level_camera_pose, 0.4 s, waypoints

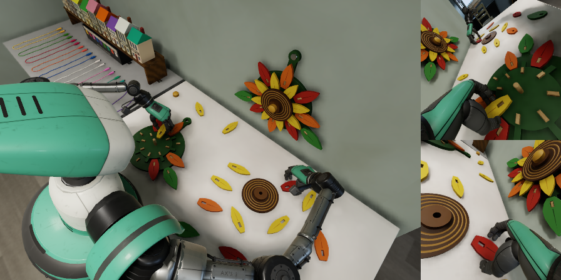R 318 840 422, -1 100 0, -22 -1 97, 52, tips 15 13 125, 24 80 125, 6 80 125, -10 40 66, -21 39 60. L -218 815 690, 0 100 1, -93 0 36, 31, tips 16 -21 124, 24 -67 125, 6 -67 125, -10 -43 56, -22 -41 51. Base. Camera 855, 0 79 61, 100 0 0
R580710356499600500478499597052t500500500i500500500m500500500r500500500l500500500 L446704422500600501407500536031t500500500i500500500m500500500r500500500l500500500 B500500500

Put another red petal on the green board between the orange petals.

R580711356499600500478499597050t500503500i500497500m500498500l500499500 L446704422500600501407500536016t501491498i499505499m500504499r500501500
